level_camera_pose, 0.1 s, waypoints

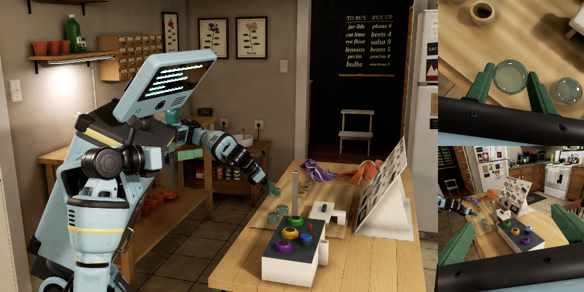R -93 287 1082, 77 7 63, 63 -15 -76, 110. L 208 633 1769, 68 72 10, 13 1 -99, 47. Base. Camera 703, -1 24 97, 100 2 0
R477572521577507563563485424110 L552658692568572510513501401047 B500500500

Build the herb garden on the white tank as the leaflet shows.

L551652682568572509512501401043
